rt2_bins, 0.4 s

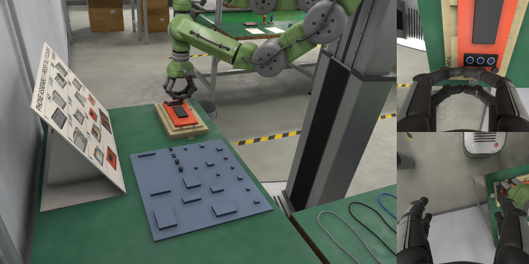R 471 -241 213, 0 0 -100, 0 100 0, 126, tips 18 -74 147, 18 74 147, -18 74 147, -18 -74 147. L 487 -67 31, 1 -1 -100, 97 24 1, 0, tips 18 7 130, 18 -7 130, -18 -6 131, -18 7 131. Camera 558 938 537, -12 -83 -54, -99 12 5

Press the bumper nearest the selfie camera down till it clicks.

0 128 128 128 128 128 128 0 128 128 128 128 128 128 128 128 128 128 128 128 126 129 120 128 128 128 254 128 122 125 128 135 123 128 135 122 128 119 124
